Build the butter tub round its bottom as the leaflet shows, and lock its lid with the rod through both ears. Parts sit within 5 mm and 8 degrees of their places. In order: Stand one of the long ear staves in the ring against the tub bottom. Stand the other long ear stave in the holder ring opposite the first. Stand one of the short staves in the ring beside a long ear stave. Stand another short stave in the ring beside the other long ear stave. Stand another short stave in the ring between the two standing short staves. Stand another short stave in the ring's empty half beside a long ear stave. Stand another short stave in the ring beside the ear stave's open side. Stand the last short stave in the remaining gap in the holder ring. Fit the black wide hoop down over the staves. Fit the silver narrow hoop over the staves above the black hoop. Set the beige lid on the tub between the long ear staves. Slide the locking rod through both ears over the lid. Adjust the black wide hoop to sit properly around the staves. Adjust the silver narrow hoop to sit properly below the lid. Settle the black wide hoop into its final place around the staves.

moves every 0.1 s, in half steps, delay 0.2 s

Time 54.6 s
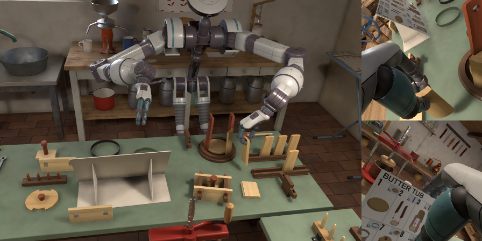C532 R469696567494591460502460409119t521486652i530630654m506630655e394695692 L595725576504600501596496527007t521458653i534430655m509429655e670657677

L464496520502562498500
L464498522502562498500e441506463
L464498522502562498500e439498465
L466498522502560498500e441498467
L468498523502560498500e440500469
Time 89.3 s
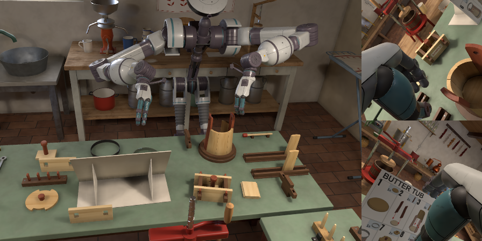C532 R469697567495591460502460409119t521486652i530630654m506630655e394694692 L596704610507600503527495596029t521467653i534417655m509417654e690631704

L602528441504458537500e537548541
L601532443500458536500
L601530445498458536500t500501500i500499500m500499500
L600540448497466528500
L597538446497478518500t500501500e514536515
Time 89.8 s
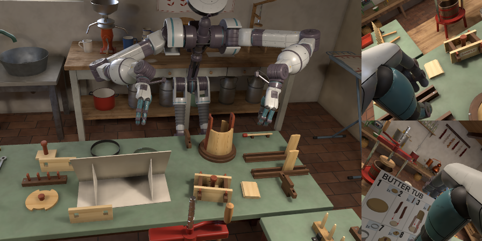C532 R469696567495591460502460409119t521486652i530630654m506630655e394694692 L620711595474596503493495600031t522468653i534416655m509416654e699642713

L593536443496490510500t500501500i500499500m500499500e504526501
L591540443e497520491
L589536442498498500500t500501500i500499500m500499500
L589540446t500501500
L580542451i500499500m500499500
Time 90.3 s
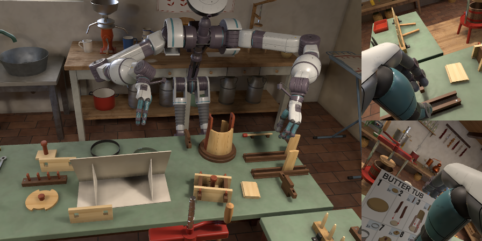C532 R469696567495591459502460409119t521486652i530630654m506630655e394694692 L643719581465594499483495598034t521469653i534415655m509415654e700649713

L566534457t500501500
L539522474
L516508491
hold
hold
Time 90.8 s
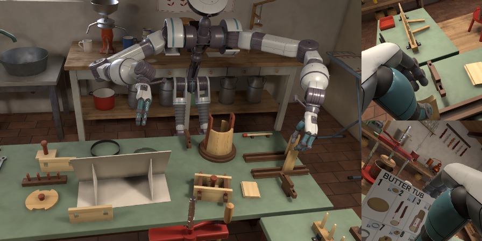C532 R469697567494591460502460408119t521486652i530630654m506630655e394694692 L657727572465594499483495598035t521470653i534414655m510414654e698655709

L500500500
L500506498t500498500i500502499m500502500
L500520500t500496499i499503499
L500532500500498500500t500500501i500501500m500501500e498506498
L500540500t500498500i500502500m500503500e498510498
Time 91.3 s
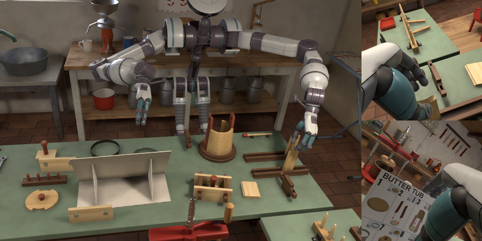C532 R469697567495591460502460409119t521486652i530630654m506630655e394694692 L657728572465594499483495598033t521468653i534416654m509415654e698656709

L498538500t500497500i500501500e497512493
L498540502t500499500i499500500m500501500e497514493
L500530500t500497500i500503500m500502500
L502518500t500497500i500504500m500505500
Lt500496500
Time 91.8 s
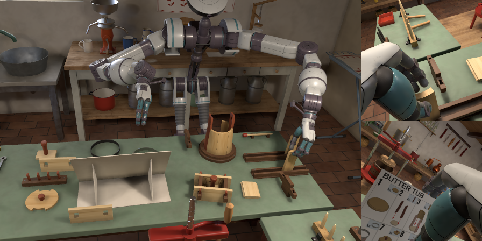C532 R469696567495591460502460409119t521486652i530630654m506630655e394694692 L657737572465594498482495598029t521466653i533417654m509417654e697658708

Lt500496500i500504500m500505500
Lt500497500i500504500m500505500
Lt500497500i500504500m500505500
Lt500497500i500504500m500505500
Lt500496500i500504500m500505500
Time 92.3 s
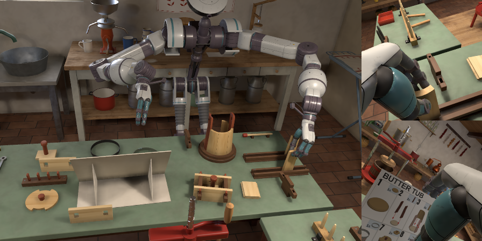C532 R469697567495591460502460409119t521486652i530630654m506630655e394694692 L657738572465594498482495598016t522461653i534424654m509426654e697659708

Lt500496500i500504500m500505500
Lt499501500i500505500m499500500
Lt500495498i500502499m499503498
Lt501486496i499505498m499506497
Lt503477492i498507497m499511495
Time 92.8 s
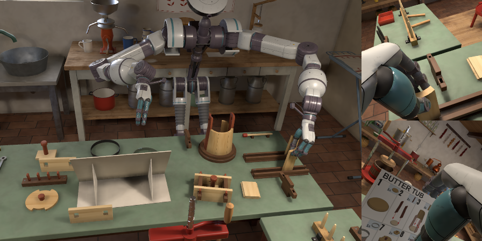C532 R469697567495591460502460409119t521486652i530630654m506630655e394694692 L657738572465594498482495598011t521460653i534429655m509429655e697659708

Lt502477492i498509497m499511495
Li498510496m499511495
hold
hold
L500474500
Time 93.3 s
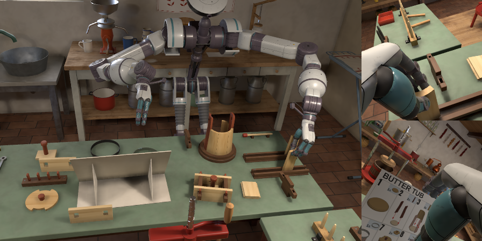C532 R469697567495591460502460409119t521486652i530630654m506630655e394694692 L657738572465594498482495598007t522457652i533428654m509430654e697659708

L496448501
L472424507
L446424521e504456511
L426418528500498500500
L422418531500496500500
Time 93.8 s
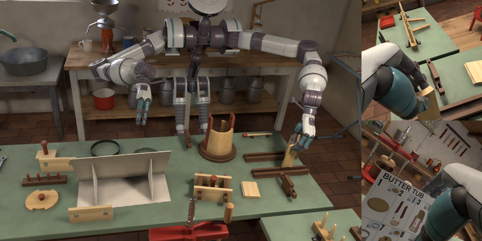C532 R469697567495591460502460409119t521486652i530630654m506630655e394694692 L654728573465594498482495598007t521457652i533428654m509430654e698656709

L419422535502492500500
L419422537502490500500e499452508
L418422540502488500500
L417422542500486500500
L417422544500486500500
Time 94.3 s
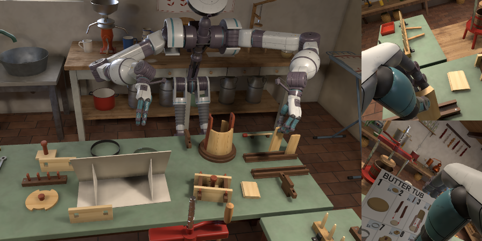C532 R469697567495591460502460408119t521486652i530630654m506630655e394694692 L632706583466594495474496597007t521457652i533428654m509430654e699642713

L417426544502486500500e489456494
L417428546502486500500e483452491
L414430548502486500500e478450486
L411434554502486500500e478452486
L413440556502486500500e474452483
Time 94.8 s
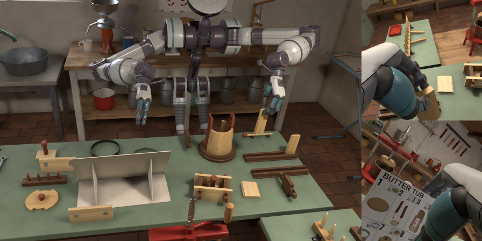C532 R469696567495591460502460409119t521486652i530630654m506630655e394694692 L612687594467594490462496592007t521457652i533428654m509430654e696631712

L412442560502486500500e469448480
L410450561502486500500e464448475
L405460565502486500500e458448470
L405476569502486500500e455454466
L404498571502486500500e450458461
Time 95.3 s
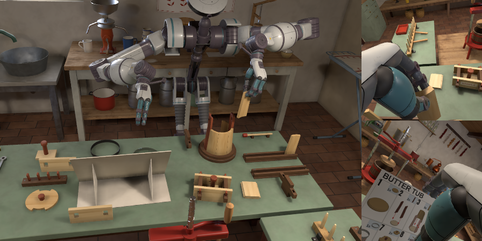C532 R469696567495591460502460409119t521486652i530630654m506630655e394694692 L592675607468594486451496587007t521457652i533428654m509430654e690621709

L409524569502486500500
L418554561502486500500
L428576550502486500500e442500437
L442598539504486499500e443512433
L454606529502488500500e446526436
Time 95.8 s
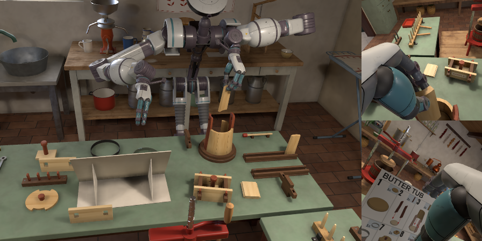C532 R469696567494591460502460409119t521486652i530630654m506630655e394694692 L570679624470594482440496580007t521457652i533428654m509430654e679613698

L464614518502492500500e456542439
L472616509502496500500e461552444
L479618504e467562447
Re500498502 L484616499e471566454
L487600496e478560464
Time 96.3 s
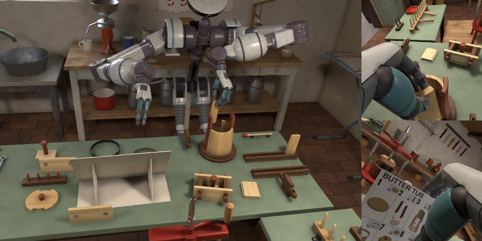C532 R469697567494591460502460408119t521486652i530630654m506630655e394695692 L560710629471594481434495575007t521457652i533428654m509430654e665624680

L490588496500500500500e479552470
L495550495e491530484
L498518498
hold
hold
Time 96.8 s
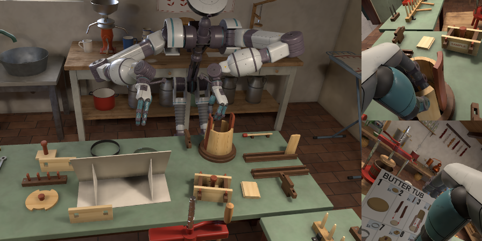C532 R469696567495591460502460409119t521486652i530630654m506630655e394694692 L558727628471594481434495575007t522457652i533428654m509430654e661634674

hold
L501500496500496500500
L499504494498492500500
L497508493498488498500
L495510493498486498500
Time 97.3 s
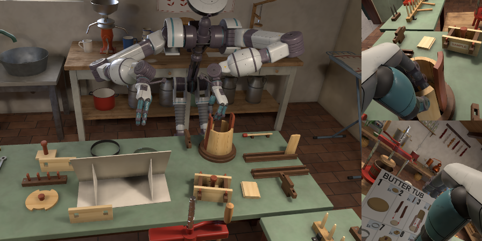C532 R469697567495591460502460409119t521486652i530630654m506630655e394694692 L558727628472594480432495573007t521457652i533428654m509430654e660634673

L495508493500486498500
L495508493500486500500
L497508491500486498500
L497510491498486498500
L497508493498488498500e476502486
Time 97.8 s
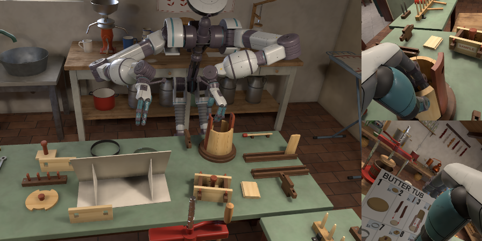C532 R469697567494591460502460409119t521486652i530630654m506630655e394694692 L557729626476594476424496565007t521457652i533428654m509430654e654637670

L496510497e483500491
L498512500
L500512500
L500514502500498500500
L496510499500496500500
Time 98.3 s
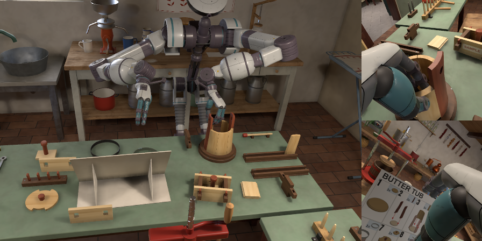C532 R469696567495591459502460409119t521486652i530630654m506630655e394694692 L557731625478594474420498560007t522457652i533428654m509430654e651638668

L494510499500494500500
L494512499500494500500
L496512499
L498510500500498500500
L500512500
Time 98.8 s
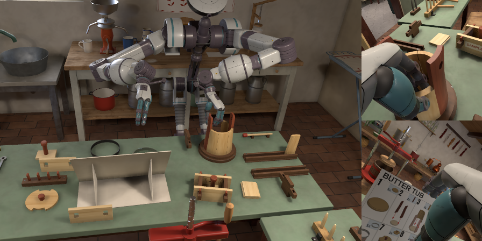C532 R469697567495591460502460409119t521486652i530630654m506630655e394694692 L556735625479594474418498557007t521457652i533428654m509430654e649641666

L500500500t501479493
hold
hold
hold
hold
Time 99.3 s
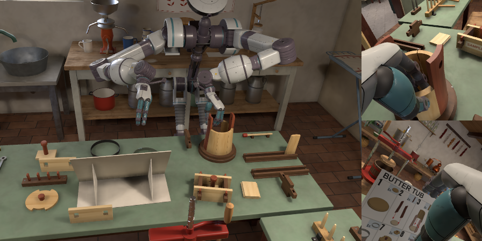C532 R469697567495591460502460409119t521486652i530630654m506630655e394694692 L556735625479594474418498557007t521457653i533428654m509430654e649642666

hold
Lt500489497i499505499m500506498
L500500500t500500499i500501500m500501500
Lt500501500i500499500m500499500
hold
Lt500499500i500498500m500499500
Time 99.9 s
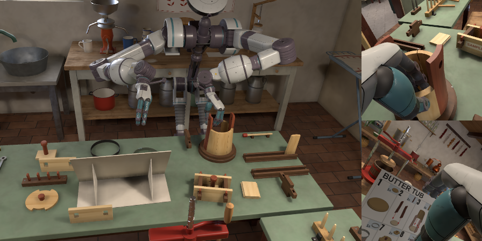C532 R469697567495591460502460409119t521486652i530630654m506630655e394694692 L556735625479594474418498557011t521459653i533427654m509429655e649641666

Lt500501500m500499500
Lt500504500i500495500m500494500
Lt500508500i500493500m500489499
Lt500506500m500491499
Lt500503500m500496500
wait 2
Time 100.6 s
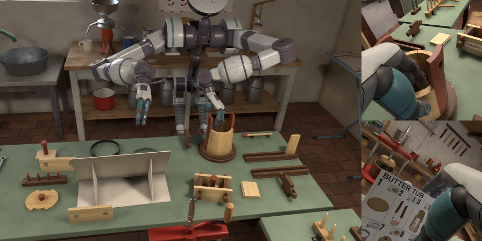C532 R469697567495591460502460409119t521486652i530630654m506630655e394694692 L556735625479594474418498557025t521465653i533420654m509419654e649642666

L500486500
L500462500
L504430499e514456515
L511406498502502500500e524434526
L525396496504508499500m500499500e542432540
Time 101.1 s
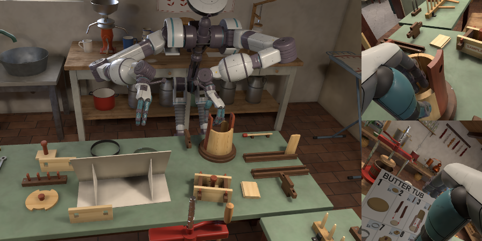C532 R469697567495591460502460409119t521486652i530630654m506630655e394694692 L556728624479594473418498557026t521466653i533419654m509419654e650638667

L544394493505516497500e561432555
L569418490507520495500i501499500e582456567
L589428481507522495500e593464581
L603458479509522493500t500501500m500499500e597482584
L611482481507522493500i500499500e593504583
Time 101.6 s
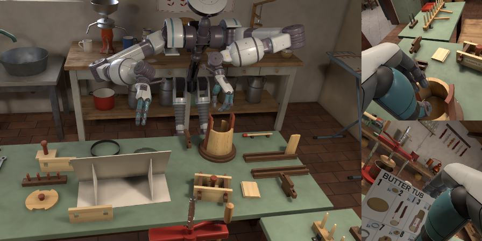C532 R469696567495591459502459409119t521486652i530630654m506630654e394693692 L568705622479596480426497567027t521466653i534418654m509418654e666623681

L612492477505520493500e589512583
L614506477505520493500e581518581
L614516477505520493500t500501500i500499500m500499500e574526578
L611524479505522493500e566530574
L609528480505522493500t500501500i500499500m500499500e559530571
